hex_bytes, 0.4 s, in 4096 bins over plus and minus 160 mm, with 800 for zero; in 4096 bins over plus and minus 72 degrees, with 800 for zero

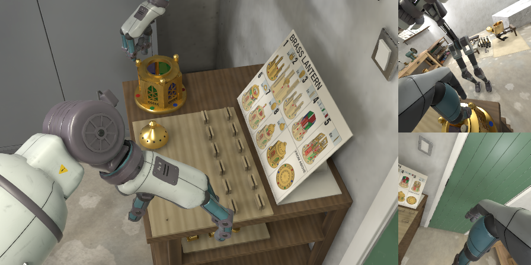R -22 681 405, 0 100 -1, 99 0 -13, 119, tips 21 -14 152, 30 130 154, 6 130 155. L -168 944 1147, 0 100 0, 68 0 74, 11, tips 22 -36 153, 23 -80 155, 9 -54 92. Base. Camera 1109, 1 75 66, 100 -2 0

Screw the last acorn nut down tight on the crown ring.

8008008008008008000008008008008008008008008008007047DA7C97FD80148EE8C800800800800800800800800800800800800
